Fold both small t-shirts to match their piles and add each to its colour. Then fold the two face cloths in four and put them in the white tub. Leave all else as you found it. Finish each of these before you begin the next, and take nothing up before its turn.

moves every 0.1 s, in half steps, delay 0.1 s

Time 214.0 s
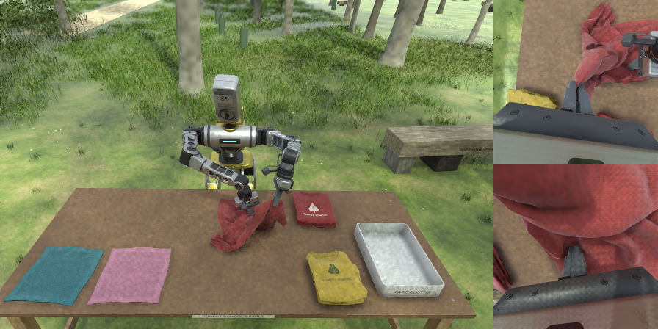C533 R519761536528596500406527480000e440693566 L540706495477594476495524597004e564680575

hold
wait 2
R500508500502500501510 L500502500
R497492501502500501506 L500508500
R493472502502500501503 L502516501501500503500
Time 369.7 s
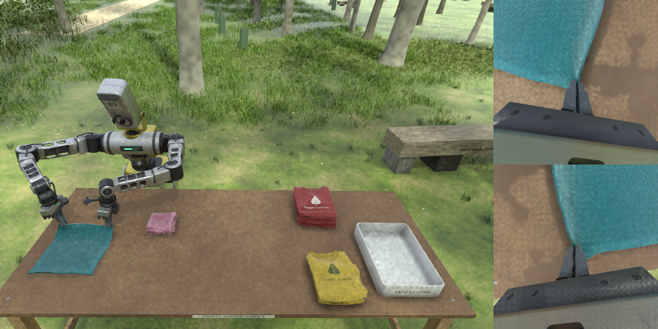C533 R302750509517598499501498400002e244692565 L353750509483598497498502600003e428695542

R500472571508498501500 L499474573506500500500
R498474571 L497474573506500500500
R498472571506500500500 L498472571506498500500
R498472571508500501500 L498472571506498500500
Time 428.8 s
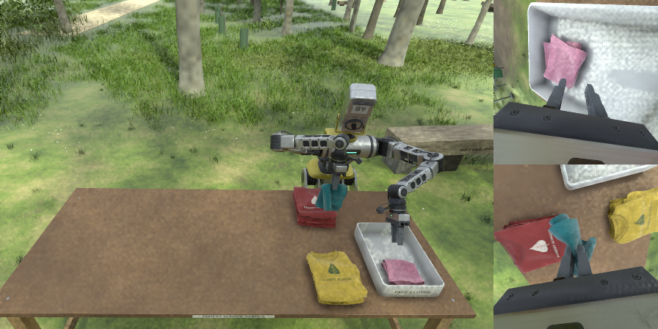C533 R608703521500599483501483401008e548670565 L671738478501584446498554584037e727683552

L503464509513500500500
L503464509513500500500
L500472506510500501500
L501482503506500500500
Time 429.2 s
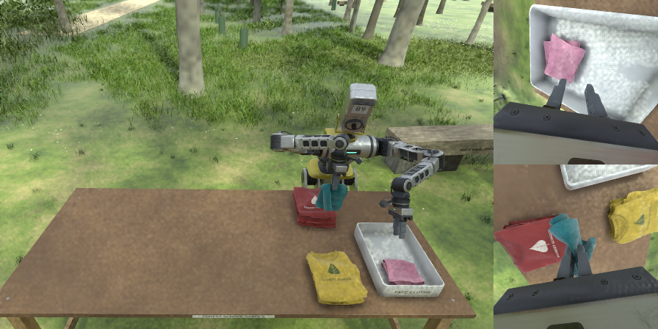C533 R608703521500599483501483401008e548670565 L672730480501589454498546589037e726680552

L502492501
L500496500502500501500
hold
hold
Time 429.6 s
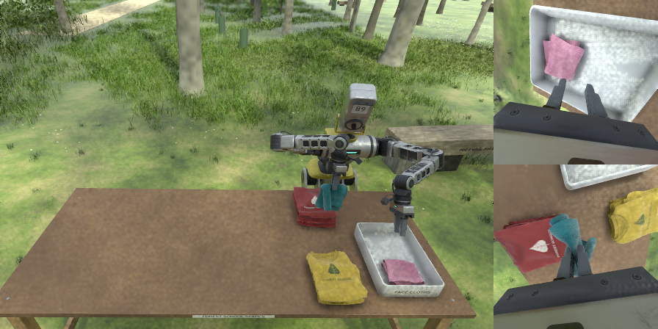C533 R608703521500599483501483401008e548670565 L672728480500590456498544590037e726680552

hold
R503500497500500500500 L513490504503500499500
R506498494500496500500 L528476511504500499500
R510498489500492500500 L544462519508500501500
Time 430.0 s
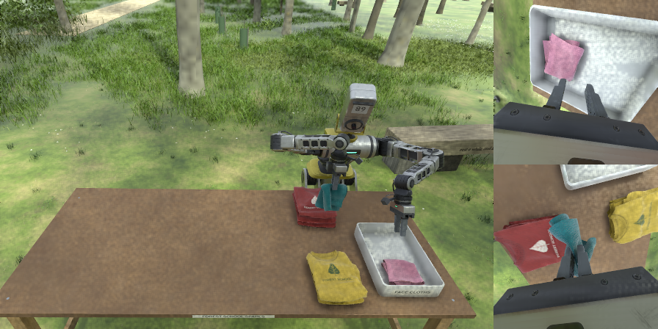C533 R608703521500599483502483401008e549669564 L674727481501590457499543590037e727679553

R515498486503490499500 L555456526513500500500
R520498483503488499500 L560452530513498500500
R523498482501486498500 L561454533513498500500
R525496481501482498500 L560458536513500500500
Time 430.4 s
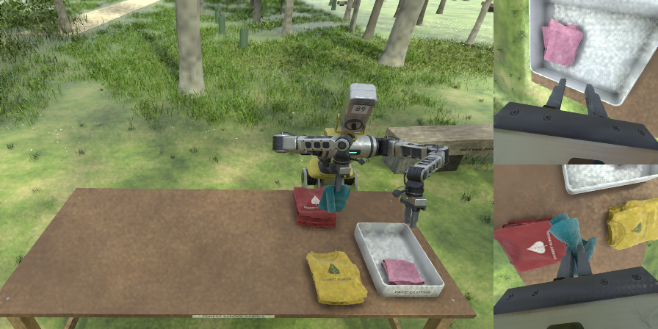C533 R612702517502599485512484402008e552670562 L687716487501594466498534594037e735675558

R530498478503478497500 L560464541513500500500
R535498476503476497500 L561470545513500500500
R536498474501474496500 L560474549515500501500
R541498471500472494500 L558476555515500501500
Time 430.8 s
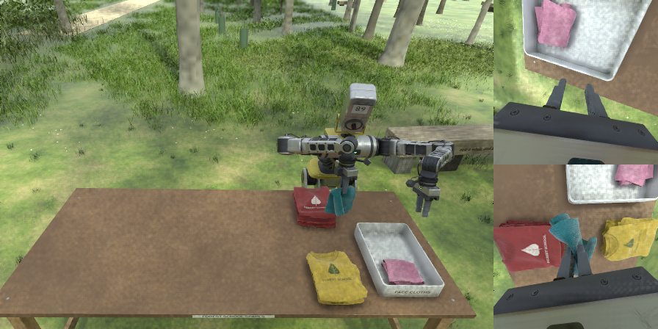C533 R619701512507599487528486405008e558670557 L700710497501597475498525597037e744674565

R545498471501470492500 L557480557513500500500e540492538
R550498470501468492500 L555482558513500500500
R552498471501468492500 L550484561513500500500
R552498471499468491500 L546486557511500499500
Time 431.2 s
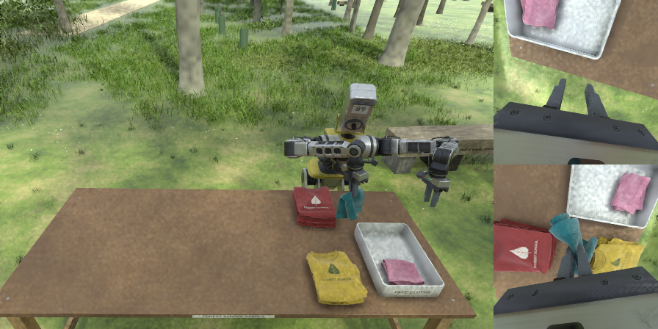C533 R629701506516598491547484413008e567672552 L711706509500599484498516599037e753673573

R553498473499468489500 L543488554511500499500
R552498475497468489500 L536492550508500501500
R554500478496468486500 L530494544506500500500
R552502481494468485500 L527496538506500500500
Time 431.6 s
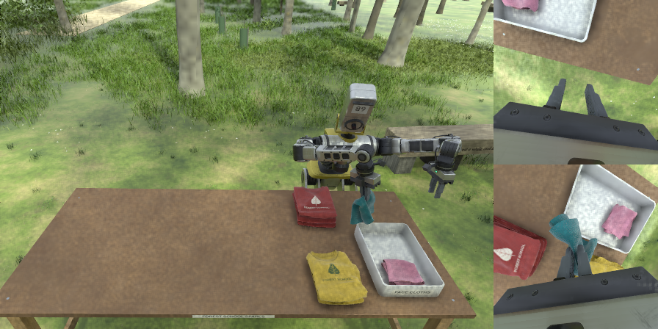C533 R639701501524597494562480424008e576674549 L719704519500599489498511599037e759675580

R552500483493470483500 L522496535506500500500
R551502485491472482500 L521498532
R549502485492472480500 L520496530504500499500
R549504485492472480500 L518498527
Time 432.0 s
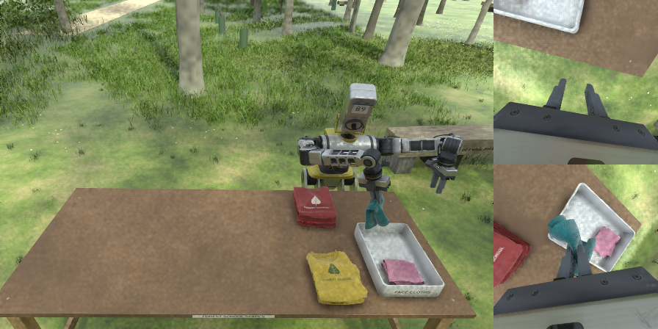C533 R651701497538592496575466442008e582677546 L724703527500600492498508600037e763676585

R551502487490474480500 L517498526
R552504490490474480500 L515498526502500501500
R552502490489476477500 L513498525504498501500
R554506490489478475500 L511500523504500499500
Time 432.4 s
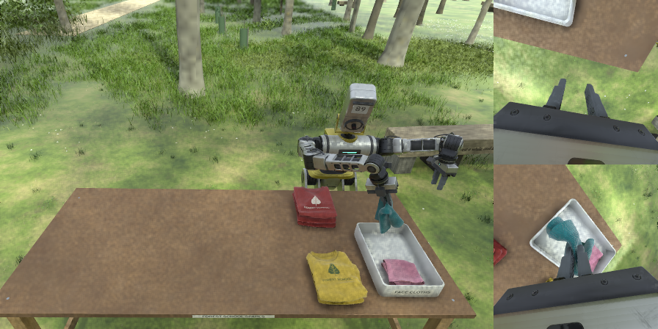C533 R661702495550586498578454458008e588682544 L727703532500600494498506600037e766678588

R556504491487478475500 L512500521
R561506495487480475500 L510498520503500499500
R564506496487482475500 L510500520
R566506497486484472500 L508500520504500501500
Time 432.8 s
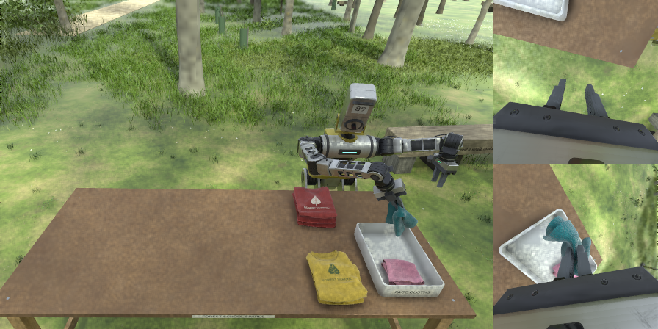C533 R675703493567574500572435476008e593687543 L730702537501600496498504600037e767679591

R568508497487484470500 L506500519504500501500e506498515
R572510498487486470500 L505500516504500501500
R574512499487488470500 L505500516
R576514500487490468500 L506500515504500499500
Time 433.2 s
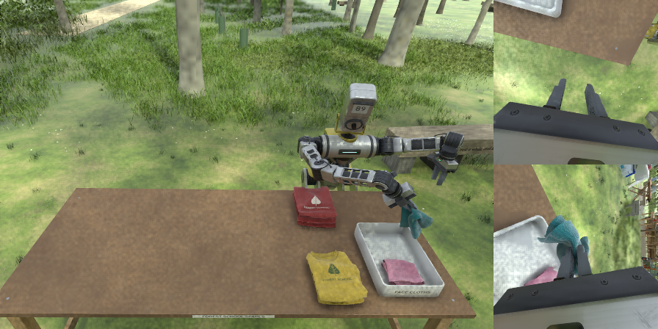C533 R688705492579561501561422488008e599695542 L731702540500600498498502600037e769680594

R574516499488492467500 L504500514
R572522498490494467500 L504500512
R570528500492496468500 L504500512
R556544502494496473500 L504500508
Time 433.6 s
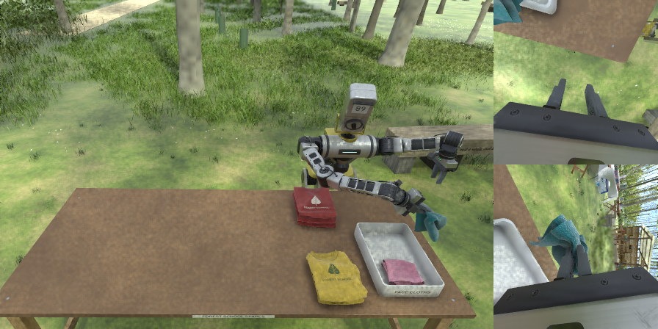C533 R704709492591542501542409498008e608705543 L732702543500600500498500600037e769680595

R537556502496498480500 L501500504
R517552499
R504540499
R500520500
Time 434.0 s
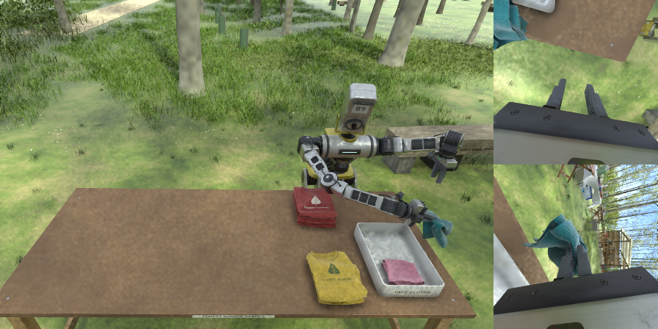C533 R710720492595531502531405501008e611713545 L732703544500600500498500600037e770681596

R499508502
R499500502501500498500
hold
hold
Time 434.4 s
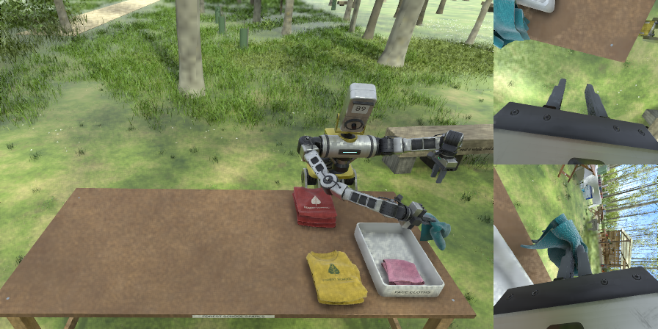C533 R710722492595531502531405500008e611714545 L732703544500600500498500600037e770681596

hold
hold
hold
hold
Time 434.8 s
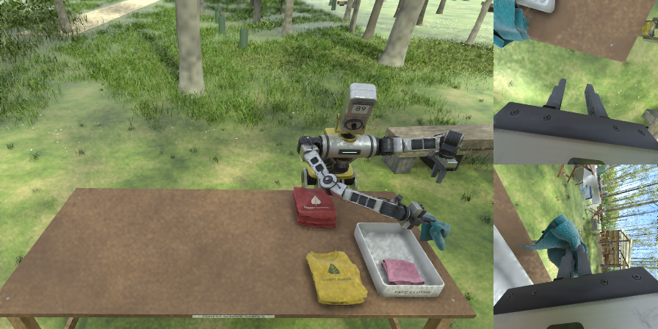C533 R710722492595531502531405500008e611714545 L732703544500600500498500600037e770681596

hold
hold
hold
hold
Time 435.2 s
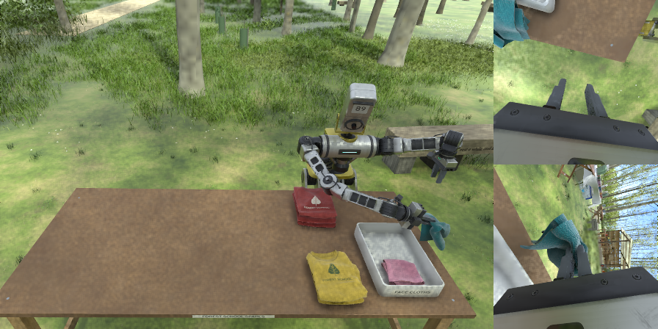C533 R710722492595531502531405500008e611714545 L732703544500600500498500600037e770681596

hold
hold
hold
hold
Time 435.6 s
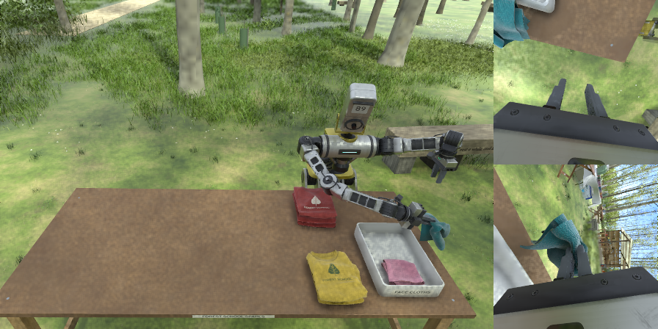C533 R710722492595531502531405500008e611714545 L732703544500600500498500600037e770681596

hold
hold
hold
hold
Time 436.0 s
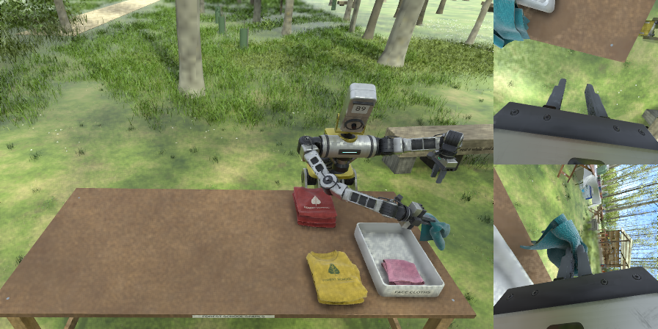C533 R710722492595531502531405500008e611714545 L732703544500600500498500600037e770681596

hold
R494508500500498500500
R485516499499498504500
R477526499500500506500
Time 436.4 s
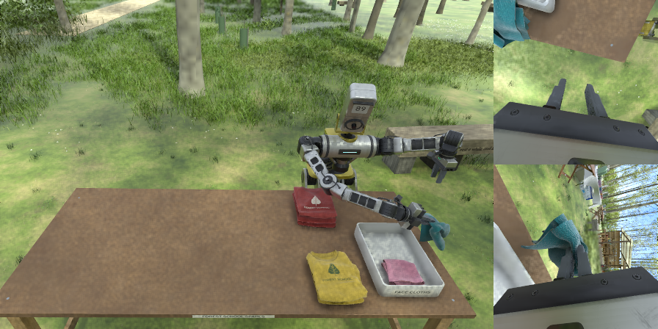C533 R708724492594533502533406501008e610715545 L732703544500600500498500600037e770681596

R471532499501500511500
R466534500500500513500
R465532499499500515500
R463532498500500519500
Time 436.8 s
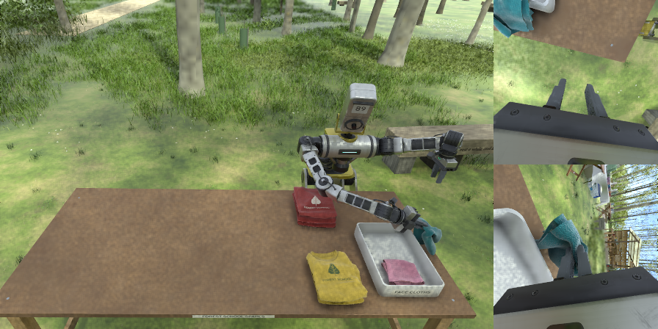C533 R702730492591541502541409500008e604716544 L732703544500600500498500600037e770681596

R460530500499498523500
R460528500498498525500
R458528499499500527500
R460526500499500527500
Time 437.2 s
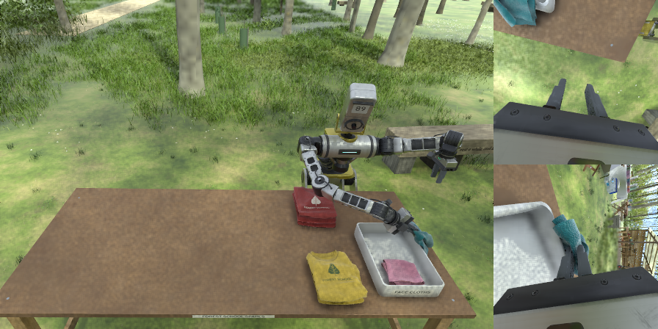C533 R693737492582558502558418501008e599714543 L732703544500600500498500600037e770681596

R461526498499500527500
R463526498499500527500
R463526498499500529500e495472496
R465526499499500529500 Le499494504
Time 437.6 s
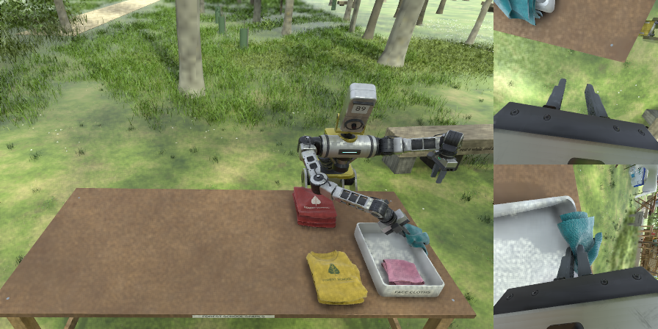C533 R686742492571571502571429501008e597710542 L732703544500600500498500600037e770681596

R465526499499500527500
R466526500498500525500
R467526498498500527500
R469524498499500527500
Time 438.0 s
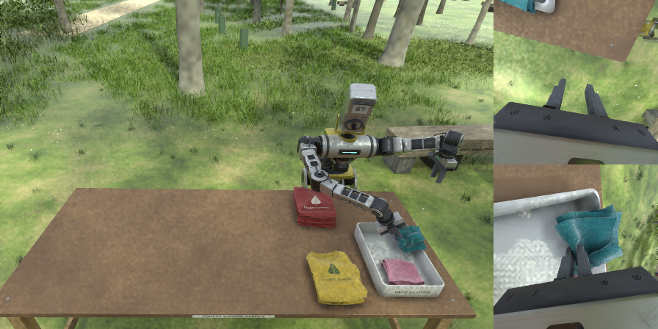C533 R678748491554584501584446502008e597706542 L732702544500600500498500600037e770680596

R470524501499500527500
R470528501499500527500
R471526499500500525500
R477520499499500521500
